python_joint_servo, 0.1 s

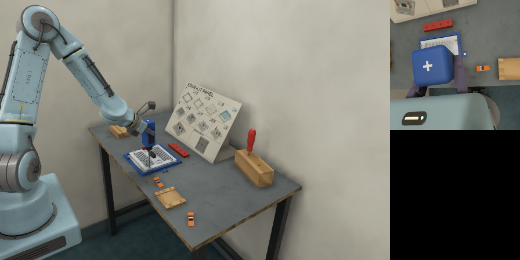R joints -53 28 -48 138 -11 -35 -133, 529 89 997, 76 6 -64, 6 -100 -2, 41. Torso joints 529. Base. Camera 71 -796 1481, 55 72 -43, 81 -59 4
arm.servo_j([-0.931, 0.492, -0.845, 2.411, -0.199, -0.609, -2.324])
arm.gripper.move(0.041)
torso.move(0.529)
base.move(0.000, 0.000, 0.000)

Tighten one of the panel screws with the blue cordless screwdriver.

arm.servo_j([-0.932, 0.511, -0.842, 2.408, -0.185, -0.612, -2.318])
arm.gripper.move(0.032)
